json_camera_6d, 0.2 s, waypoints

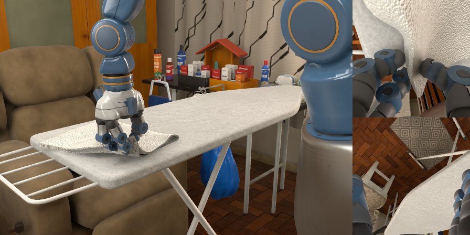R 399 -179 921, 1 96 28, -100 1 0, 115, tips 0 -72 116, 15 70 117, -15 70 117. L -109 51 741, 5 95 31, 68 -26 69, 10, tips 0 21 114, 15 -16 115, -14 -7 119. Camera 1179, -1 -96 -28
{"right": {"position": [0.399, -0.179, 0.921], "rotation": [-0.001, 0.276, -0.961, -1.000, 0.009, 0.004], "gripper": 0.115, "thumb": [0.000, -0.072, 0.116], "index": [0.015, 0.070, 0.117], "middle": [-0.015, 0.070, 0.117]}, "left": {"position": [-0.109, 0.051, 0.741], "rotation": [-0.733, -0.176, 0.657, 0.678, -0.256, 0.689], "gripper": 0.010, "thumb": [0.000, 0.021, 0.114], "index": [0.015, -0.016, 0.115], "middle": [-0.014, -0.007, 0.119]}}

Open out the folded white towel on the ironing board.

{"right": {"position": [0.399, -0.179, 0.921], "rotation": [-0.001, 0.276, -0.961, -1.000, 0.009, 0.004], "gripper": 0.115, "thumb": [0.000, -0.072, 0.116], "index": [0.015, 0.070, 0.117], "middle": [-0.015, 0.070, 0.117]}, "left": {"position": [-0.110, 0.050, 0.741], "rotation": [-0.733, -0.176, 0.657, 0.678, -0.256, 0.689], "gripper": 0.057, "thumb": [0.000, 0.050, 0.119], "index": [0.015, -0.048, 0.120], "middle": [-0.015, -0.042, 0.124]}}
